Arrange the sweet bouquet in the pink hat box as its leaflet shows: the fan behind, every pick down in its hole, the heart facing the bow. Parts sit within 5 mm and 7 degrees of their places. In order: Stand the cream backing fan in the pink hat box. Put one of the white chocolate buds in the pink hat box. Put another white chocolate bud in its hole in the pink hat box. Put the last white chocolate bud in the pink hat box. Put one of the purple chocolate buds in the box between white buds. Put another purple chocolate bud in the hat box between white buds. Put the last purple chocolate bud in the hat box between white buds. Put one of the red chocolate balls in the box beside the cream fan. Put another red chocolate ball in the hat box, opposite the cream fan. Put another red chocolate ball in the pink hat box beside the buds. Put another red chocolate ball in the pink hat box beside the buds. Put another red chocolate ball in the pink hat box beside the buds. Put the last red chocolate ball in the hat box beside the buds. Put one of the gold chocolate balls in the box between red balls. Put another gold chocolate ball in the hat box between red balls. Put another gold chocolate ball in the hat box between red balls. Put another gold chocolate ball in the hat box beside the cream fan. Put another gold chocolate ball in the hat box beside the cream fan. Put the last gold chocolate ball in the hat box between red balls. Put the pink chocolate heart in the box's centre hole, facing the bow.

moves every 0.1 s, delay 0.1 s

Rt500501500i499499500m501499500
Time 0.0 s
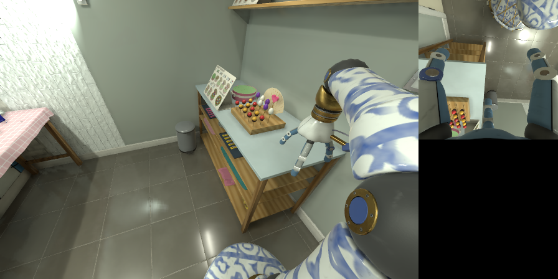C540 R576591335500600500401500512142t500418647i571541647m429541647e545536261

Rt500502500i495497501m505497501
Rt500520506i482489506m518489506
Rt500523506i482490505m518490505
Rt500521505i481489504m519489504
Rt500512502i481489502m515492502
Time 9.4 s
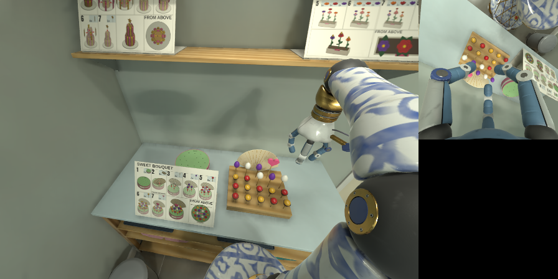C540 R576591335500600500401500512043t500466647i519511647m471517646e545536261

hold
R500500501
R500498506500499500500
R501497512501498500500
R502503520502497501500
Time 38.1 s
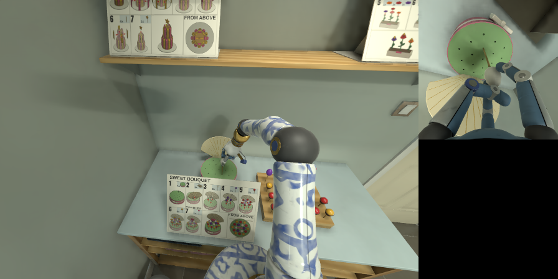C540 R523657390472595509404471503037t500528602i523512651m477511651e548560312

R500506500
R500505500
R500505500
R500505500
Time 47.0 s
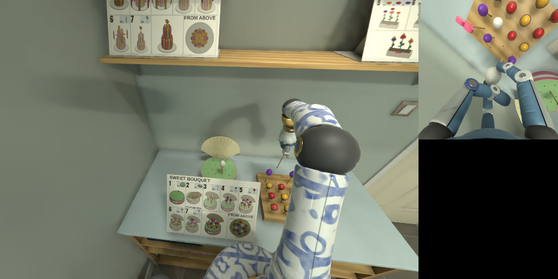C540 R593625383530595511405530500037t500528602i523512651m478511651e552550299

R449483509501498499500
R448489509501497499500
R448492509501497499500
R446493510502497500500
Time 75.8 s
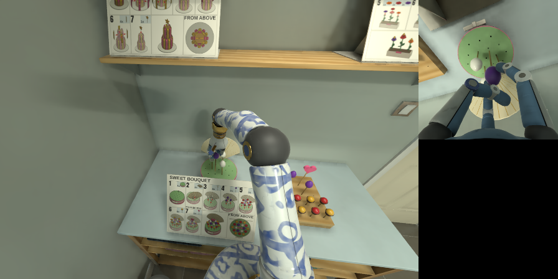C540 R511646390498600509442492581037t500528602i523512651m478512651e531558309

hold
R500501500
R500503499
R500505498
R501505498
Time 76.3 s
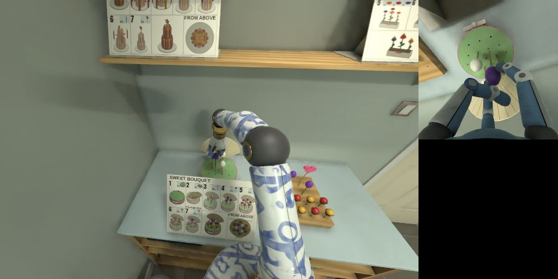C540 R511647389498600509442491581037t500528602i523512651m478512651e531558309

R501506498
R501506499
R500506500
R500505500
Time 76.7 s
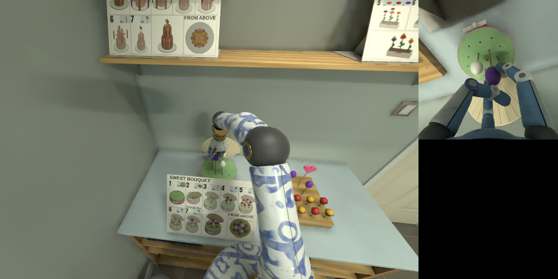C540 R511650389498600509442491581037t500528602i523512651m478512651e531558310

R500505500
R500505500
R500506500
R500506499
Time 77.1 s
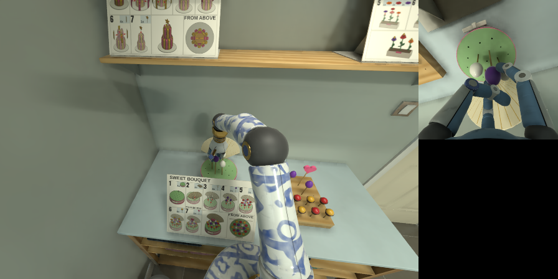C540 R511652389498600509442492581037t500528602i523512651m478512651e531559310

R499506499
R499505499501500499500
R499505499e494501500
R500505500
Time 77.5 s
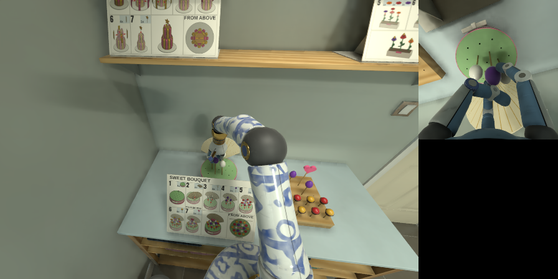C540 R511654389498600509442491581037t500528602i523512651m478512651e530559311

R500506500
R500506500
R500506499
R500506500
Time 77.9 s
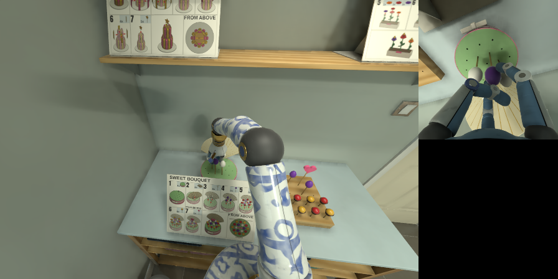C540 R511657389499600510442491581037t500528602i523512651m478512651e529560311

R500506500
R500505500
R500505499
R500505500
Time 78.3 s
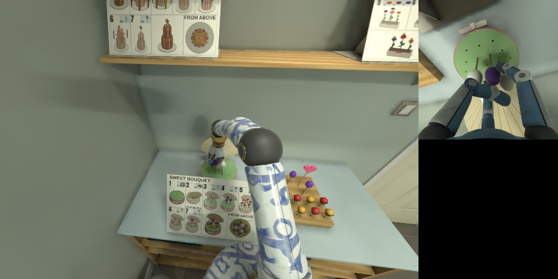C540 R511659389499600510442491581037t500528602i523512651m478512651e529561312

R500503500
hold
hold
hold
Ri506503500m494503500
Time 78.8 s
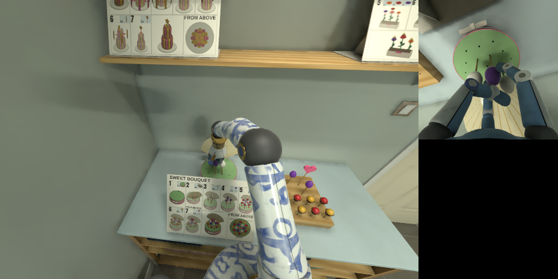C540 R511660389499600510442491581037t500528602i523512651m478512651e529561312

Ri505503500m495503500
hold
Ri504503499m496503499
Ri504503499m496503499
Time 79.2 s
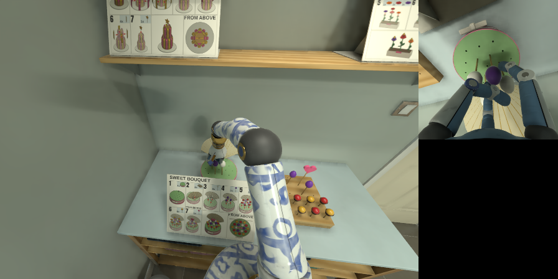C540 R511660389498600510442491581044t500528602i527515651m473515650e529561312

hold
Ri504503499m497502499
hold
Ri501501498m499501498
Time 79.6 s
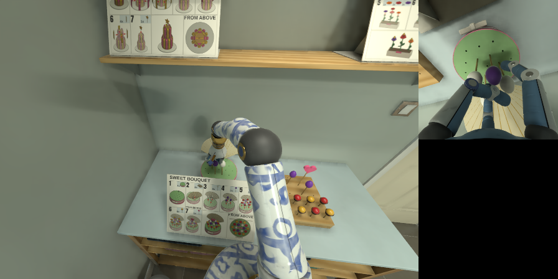C540 R511660389498600510442491581050t500528602i531518649m469517649e529561312

hold
Ri499500498m501500498
Ri498499498
R500498500i498499499
R500491500
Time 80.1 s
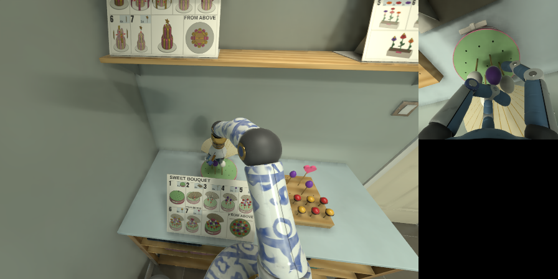C540 R511660389498600510442491581049t500528602i530517647m470517647e529561312

R501484500
R505479499500502499500
R511478498500505499500
R522483497500508500500
